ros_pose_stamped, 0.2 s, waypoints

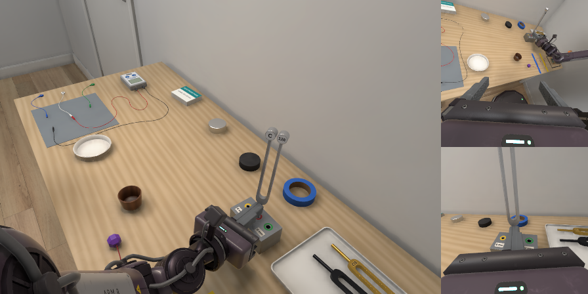R 328 -529 74, 84 -51 -16, -52 -86 0, 0. L 377 51 251, -2 -77 -64, -86 -31 40, 110. Camera -91 -526 569, 77 13 -63, 18 -98 1
right_pose: {position: {x: 0.3279, y: -0.5291, z: 0.0736}, orientation: {x: 0.733, y: -0.204, z: 0.625, w: 0.175}}
right_gripper: {position: 0.0000}
left_pose: {position: {x: 0.3768, y: 0.0510, z: 0.2514}, orientation: {x: 0.782, y: -0.456, z: 0.204, w: 0.373}}
left_gripper: {position: 0.1100}

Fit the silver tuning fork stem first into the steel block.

right_pose: {position: {x: 0.3281, y: -0.5286, z: 0.0738}, orientation: {x: 0.733, y: -0.204, z: 0.625, w: 0.175}}
right_gripper: {position: 0.0140}
left_pose: {position: {x: 0.3768, y: 0.0508, z: 0.2515}, orientation: {x: 0.782, y: -0.456, z: 0.204, w: 0.373}}
